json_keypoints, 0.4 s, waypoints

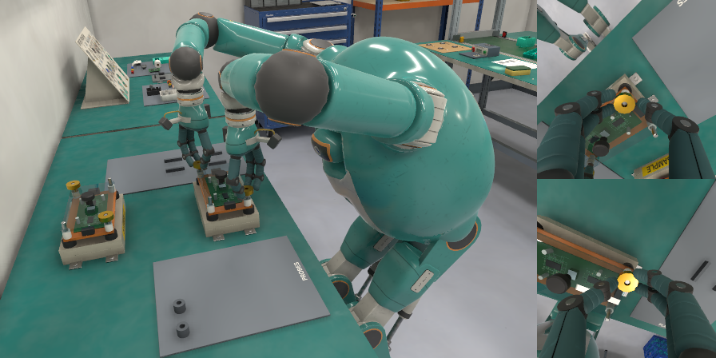R 449 -90 898, 0 0 -100, 47 -88 0, 20, tips 0 -19 146, 12 17 146, -12 18 146. L 369 81 898, 0 0 -100, 67 74 0, 29, tips 0 24 146, 12 -23 147, -12 -23 147. Base. Camera 520 891 1347, -21 -86 -46, -96 26 -5
{"right": {"points": [449.1, -90.2, 1017.8, 439.9, -72.1, 897.9, 458.7, -107.2, 897.7], "thumb": [0.0, -19.4, 145.6], "index": [11.5, 17.0, 146.3], "middle": [-11.5, 18.3, 146.4]}, "left": {"points": [369.4, 81.5, 1018.3, 385.7, 99.6, 898.2, 352.7, 63.0, 898.3], "thumb": [0.0, 23.5, 145.8], "index": [11.5, -22.7, 146.7], "middle": [-11.5, -22.8, 147.0]}, "base": [0.0, 0.0, 0.000]}

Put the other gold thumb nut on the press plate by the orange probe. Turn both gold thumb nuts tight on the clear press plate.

{"right": {"points": [448.4, -90.5, 1017.8, 446.3, -66.0, 897.9, 451.4, -114.0, 897.7], "thumb": [0.0, -23.6, 146.0], "index": [11.5, 22.4, 146.5], "middle": [-11.5, 23.6, 146.6]}, "left": {"points": [369.6, 80.9, 1018.7, 374.1, 94.3, 898.7, 364.3, 68.1, 898.7], "thumb": [0.0, 15.2, 144.1], "index": [11.5, -18.5, 146.6], "middle": [-11.5, -15.7, 145.6]}, "base": [-0.1, -0.3, 0.000]}
